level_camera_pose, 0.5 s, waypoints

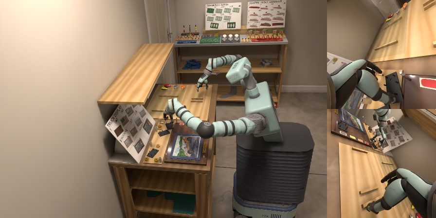R 192 975 1803, 0 100 0, -92 0 -38, 42, tips 13 2 105, 12 76 106, 5 37 62. L -69 1036 1510, 0 100 0, 59 0 -81, 44, tips 13 -1 105, 13 -77 105, 5 -37 63. Base. Camera 1085, -5 53 85, 100 10 0
R548744701500600500408500462042t500500500i500500500m500500500 L483759628500600500559500419044t500500500i500500500m500500500 B500500500

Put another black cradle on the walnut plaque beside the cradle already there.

R548744701500600500408500461042 L483765628500600500558500419044m500501499
